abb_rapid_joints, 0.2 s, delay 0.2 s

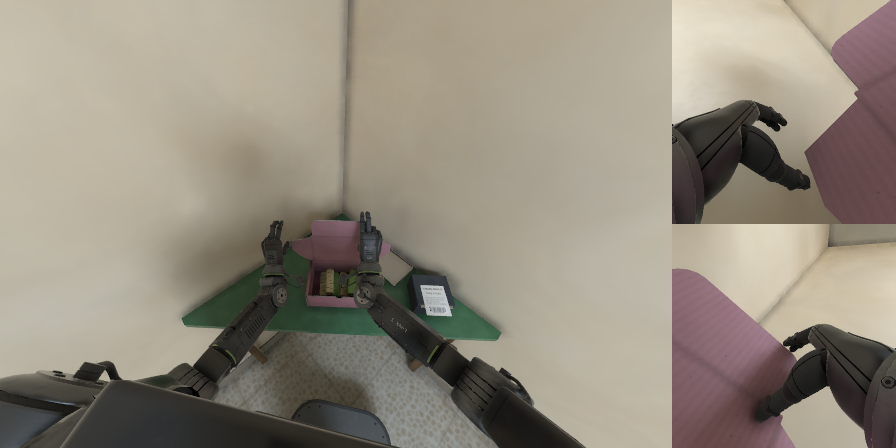R joints 26 9 -61 71 -103 -54 126, 596 18 256, 96 15 -24, 24 4 97, 81, tips 13 -11 103, 20 89 104, 5 90 105, -8 34 55, -17 33 50. L joints 3 17 -17 72 49 48 -19, 572 278 201, 97 9 -23, -20 -24 -95, 72, tips 13 3 104, 20 -81 105, 6 -82 105, -8 -34 55, -18 -33 50. Torso joints 881. Base. Camera 131 16 771, 67 13 -73, 19 -98 0
T_ROB_R: MoveAbsJ [26.0,9.0,-60.6,70.7,-102.8,-54.3,125.7], vmax, fine, tool0;
T_ROB_R: g_MoveTo 80.6;
T_ROB_R: Set_thumb [12.7,-10.9,103.1];
T_ROB_R: Set_index [19.8,89.1,104.3];
T_ROB_R: Set_middle [5.1,90.0,105.2];
T_ROB_R: Set_ring [-8.0,33.6,55.1];
T_ROB_R: Set_little [-17.5,32.7,49.5];
T_ROB_L: MoveAbsJ [3.3,16.9,-17.0,72.4,49.1,47.8,-18.9], vmax, fine, tool0;
T_ROB_L: g_MoveTo 72.0;
T_ROB_L: Set_thumb [12.7,3.2,104.5];
T_ROB_L: Set_index [20.2,-81.0,105.4];
T_ROB_L: Set_middle [5.6,-81.7,105.3];
T_ROB_L: Set_ring [-8.5,-33.8,55.1];
T_ROB_L: Set_little [-17.6,-32.6,49.7];
Set_torso [881.2];
Set_base [0.0,0.0,0.0];

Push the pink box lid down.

T_ROB_R: MoveAbsJ [26.5,8.0,-61.7,66.7,-104.3,-55.9,128.8], vmax, fine, tool0;
T_ROB_R: Set_thumb [13.1,-11.1,103.3];
T_ROB_R: Set_index [20.3,89.6,104.7];
T_ROB_R: Set_middle [5.0,89.2,106.0];
T_ROB_R: Set_ring [-8.0,33.6,55.2];
T_ROB_R: Set_little [-18.2,32.7,49.0];
T_ROB_L: g_MoveTo 72.2;
T_ROB_L: Set_thumb [12.8,3.3,104.4];
T_ROB_L: Set_index [20.1,-81.2,105.4];
T_ROB_L: Set_middle [5.6,-81.9,105.3];
T_ROB_L: Set_little [-17.4,-32.7,49.5];
Set_base [0.1,0.0,0.0];
